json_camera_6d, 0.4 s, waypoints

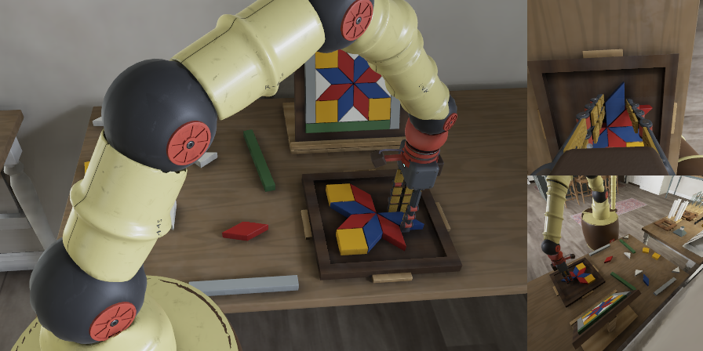R 300 85 1102, 0 72 69, 7 69 -72, 44. Base. Camera 870, 0 -72 -70
{"arm": {"position": [0.300, 0.085, 1.102], "rotation": [0.997, -0.047, 0.054, 0.072, 0.693, -0.718], "gripper": 0.044}, "base": [0.000, 0.000, 0.000]}

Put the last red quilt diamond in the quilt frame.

{"arm": {"position": [0.277, 0.068, 1.084], "rotation": [0.994, -0.076, 0.084, 0.113, 0.690, -0.715], "gripper": 0.053}, "base": [0.000, 0.000, 0.000]}
